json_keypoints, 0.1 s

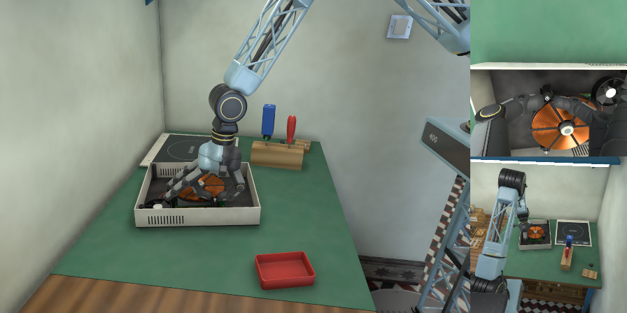R 741 -32 56, 11 0 -99, 99 8 11, 14, tips 0 -20 158, 30 124 157, 0 17 160, -30 125 157. Base. Camera 685 741 557, 0 -90 -43, -100 -2 4
{"arm": {"points": [728.2, -32.9, 175.6, 724.2, -33.8, 54.5, 757.9, -31.1, 58.1], "thumb": [0.0, -20.0, 157.5], "index": [30.3, 124.3, 157.3], "middle": [0.0, 17.3, 159.8], "ring": [-30.3, 124.6, 156.7]}, "base": [0.0, 0.0, 0.000]}

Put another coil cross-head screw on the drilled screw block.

{"arm": {"points": [728.1, -33.0, 175.7, 727.2, -33.6, 54.9, 754.6, -31.4, 57.8], "thumb": [0.0, -16.0, 157.5], "index": [30.3, 124.5, 157.7], "middle": [0.0, 13.3, 159.8], "ring": [-30.3, 124.8, 156.5]}}
